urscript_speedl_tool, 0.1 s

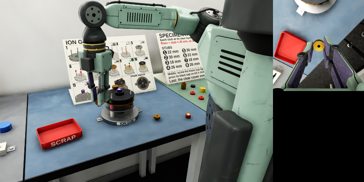R -119 273 571, 0 100 0, 89 0 -45, 22. Base. Camera 418, 0 40 92, 100 -1 0

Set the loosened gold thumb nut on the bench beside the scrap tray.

speedl(in_tool([-0.034, -0.001, 0.176, -0.01, 0.00, 2.02]), a=5)
rq_move(218)
set_base([0.000, 0.000, 0.00])
